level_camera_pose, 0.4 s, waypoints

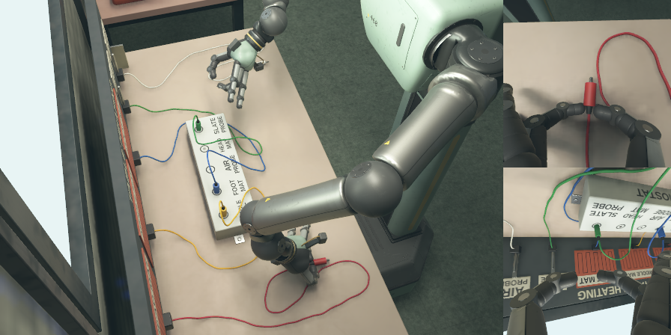R -113 1052 1025, -71 55 -45, 52 -3 -85, 25, tips 0 -22 129, 23 101 130, 0 21 131, -23 102 130. L 146 1222 553, 51 84 18, 22 7 -97, 10, tips 0 18 128, 23 -103 128, 0 -10 131, -23 -104 128. Base. Camera 1225, -1 82 57, 100 1 0
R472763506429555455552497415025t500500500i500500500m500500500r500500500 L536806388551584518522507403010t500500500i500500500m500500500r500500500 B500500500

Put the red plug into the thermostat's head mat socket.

R472763506430556455552497415025i500502498r500502499 L537806389551584519523508403000t500487494i500506505m500521486r500506506 B499500500
